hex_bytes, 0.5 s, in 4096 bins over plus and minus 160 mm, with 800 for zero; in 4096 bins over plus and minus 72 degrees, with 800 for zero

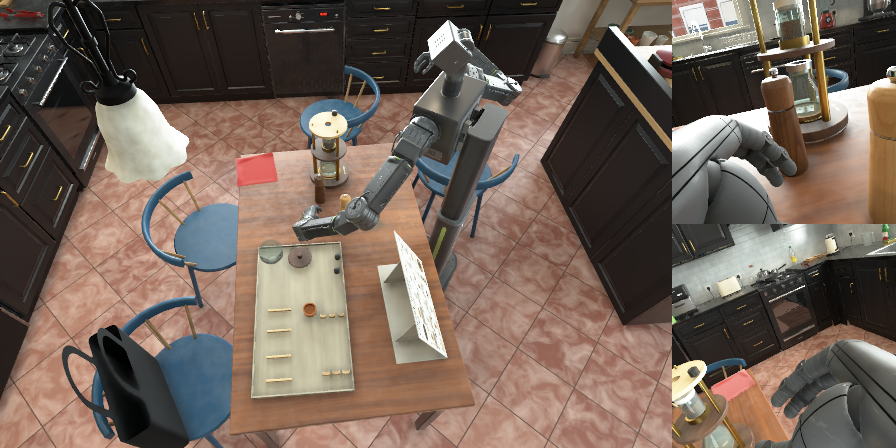R 377 1068 1619, -53 50 -68, -79 0 62, 27, tips 13 20 105, 18 59 106, 3 59 106, -11 60 102, -23 61 92. L -71 1399 1042, 46 82 35, 29 24 -93, 39, tips 13 -14 105, 20 -65 106, 5 -65 105, -8 -33 56, -17 -33 50. Base. Camera 1516, 0 81 58, 100 0 0

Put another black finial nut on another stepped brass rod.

8037FE803800800800A9E80080080080080080080080080080080080080080080081BCEC9507185F6812862800800800800800800800800800800800800800800800800800800
